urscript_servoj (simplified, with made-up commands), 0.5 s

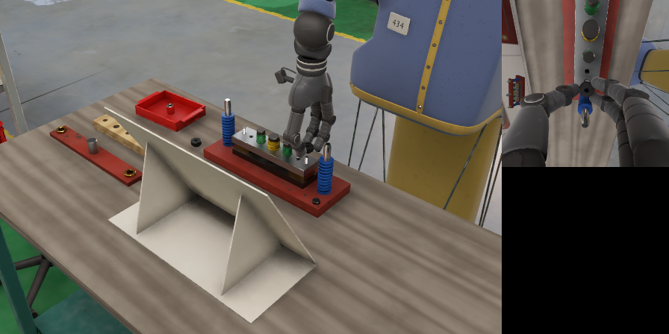R joints 122 22 -110 129 -66 19 13, 548 -13 979, -1 0 -100, -100 -4 1, 18, tips 0 -21 176, 15 19 178, -15 19 178. Torso joints 606. Camera 1372 626 1651, -58 -57 -58, -70 72 -1
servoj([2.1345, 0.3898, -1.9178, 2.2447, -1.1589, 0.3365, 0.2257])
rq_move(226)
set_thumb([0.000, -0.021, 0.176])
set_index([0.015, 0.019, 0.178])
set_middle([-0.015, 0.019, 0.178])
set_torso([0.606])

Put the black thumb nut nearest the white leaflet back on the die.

servoj([2.1218, 0.3809, -1.9381, 2.2466, -1.1427, 0.3096, 0.2303])
rq_move(250)
set_thumb([0.000, -0.015, 0.175])
set_index([0.015, 0.015, 0.176])
set_middle([-0.015, 0.016, 0.177])
